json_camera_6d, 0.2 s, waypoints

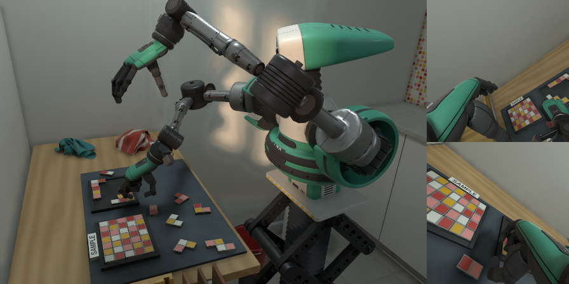R -234 177 1095, -4 91 40, -97 6 -23, 18, tips 17 24 107, 17 71 108, 6 43 74, -10 40 66, -22 39 59. L -181 -119 878, -2 92 40, 92 -13 36, 96, tips 15 12 123, 21 -106 124, 4 -106 125, -13 -107 122, -28 -104 102. Base. Camera 648, 2 -92 -39
{"right": {"position": [-0.234, 0.177, 1.095], "rotation": [0.240, 0.399, -0.885, -0.970, 0.064, -0.235], "gripper": 0.018, "thumb": [0.017, 0.024, 0.107], "index": [0.017, 0.071, 0.108], "middle": [0.006, 0.043, 0.074], "ring": [-0.010, 0.040, 0.066], "little": [-0.022, 0.039, 0.059]}, "left": {"position": [-0.181, -0.119, 0.878], "rotation": [-0.381, -0.372, 0.846, 0.924, -0.135, 0.357], "gripper": 0.096, "thumb": [0.015, 0.012, 0.123], "index": [0.021, -0.106, 0.124], "middle": [0.004, -0.106, 0.125], "ring": [-0.013, -0.107, 0.122], "little": [-0.028, -0.104, 0.102]}, "base": [0.000, 0.000, 0.000]}

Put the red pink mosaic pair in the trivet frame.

{"right": {"position": [-0.199, 0.194, 1.087], "rotation": [0.215, 0.401, -0.891, -0.976, 0.054, -0.211], "gripper": 0.018, "thumb": [0.017, 0.024, 0.107], "index": [0.017, 0.071, 0.108], "middle": [0.006, 0.043, 0.074], "ring": [-0.010, 0.040, 0.065], "little": [-0.022, 0.039, 0.060]}, "left": {"position": [-0.181, -0.120, 0.878], "rotation": [-0.381, -0.372, 0.846, 0.924, -0.134, 0.358], "gripper": 0.096, "thumb": [0.015, 0.012, 0.123], "index": [0.021, -0.106, 0.124], "middle": [0.004, -0.106, 0.125], "ring": [-0.013, -0.107, 0.122], "little": [-0.028, -0.104, 0.102]}, "base": [0.000, 0.000, 0.000]}
